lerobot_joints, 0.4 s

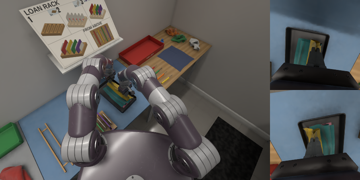R joints -36 72 4 65 0 39 -17, 480 113 883, 1 0 -100, -80 60 0, 3. L joints 5 63 24 50 -11 37 -124, 594 261 886, 10 12 -99, 80 -60 0, 3. Torso joints 816. Base. Head 5 57. Camera 14 7 1678, 54 4 -84, 8 -100 0
{"right_j1.pos": -35.9, "right_j2.pos": 72.0, "right_j3.pos": 3.6, "right_j4.pos": 64.8, "right_j5.pos": -0.4, "right_j6.pos": 39.1, "right_j7.pos": -17.0, "right_grip.pos": 4, "left_j1.pos": 5.0, "left_j2.pos": 63.1, "left_j3.pos": 24.0, "left_j4.pos": 50.1, "left_j5.pos": -10.9, "left_j6.pos": 36.8, "left_j7.pos": -123.7, "left_grip.pos": 3, "t1.pos": 816.1, "forward.pos": 0.0, "left.pos": 0.0, "turn_left.pos": 0.0, "pan.pos": 4.6, "tilt.pos": 57.2}

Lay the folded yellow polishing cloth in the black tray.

{"right_j1.pos": -39.0, "right_j2.pos": 72.9, "right_j3.pos": 4.8, "right_j4.pos": 65.2, "right_j5.pos": -0.3, "right_j6.pos": 36.6, "right_j7.pos": -13.9, "right_grip.pos": 0, "left_j1.pos": 7.7, "left_j2.pos": 62.6, "left_j3.pos": 26.0, "left_j4.pos": 52.5, "left_j5.pos": -8.7, "left_j6.pos": 34.1, "left_j7.pos": -127.8, "left_grip.pos": 0, "t1.pos": 816.1, "forward.pos": -0.1, "left.pos": 0.0, "turn_left.pos": 0.0, "pan.pos": 4.7, "tilt.pos": 57.2}
